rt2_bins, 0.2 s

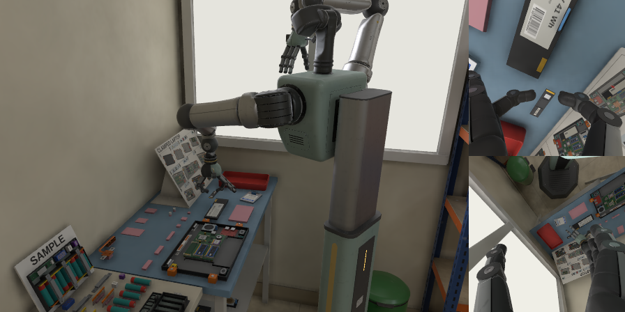R 292 -181 603, 0 0 -100, 0 100 0, 126, tips 0 -75 145, 23 74 147, 0 74 147, -23 74 147. L 546 69 39, -4 -2 -100, 60 80 -3, 31, tips 0 25 129, 23 -100 132, 0 -23 130, -23 -100 131. Base. Camera -660 1139 790, 66 -67 -34, -71 -71 0

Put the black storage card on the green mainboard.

0 128 128 128 128 128 128 0 128 128 128 128 128 128 128 128 128 128 128 128 146 108 125 127 128 82 193 128 128 128 128 128 128 128 128 128 128 128 128 128 128 128
